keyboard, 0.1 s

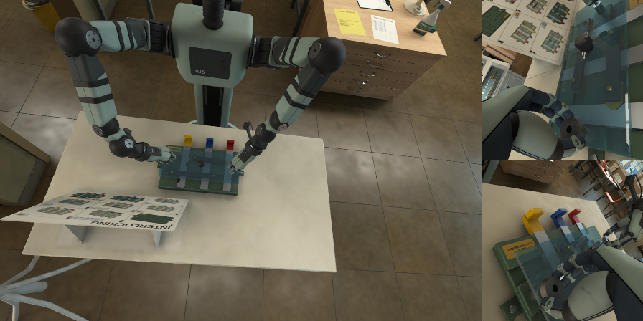R -185 853 368, 0 100 0, 97 0 25, 22, tips 13 22 104, 20 57 105, 5 56 105, -8 35 48. L 95 853 355, 0 100 1, 72 -1 69, 21, tips 14 -22 104, 20 -56 105, 5 -56 105, -8 -35 48. Base. Camera 923, 12 91 41, 99 -13 0

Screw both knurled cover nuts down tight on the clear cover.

R> e12 x15 middle 0 -1 -1 L> d1 w1 e12 x15
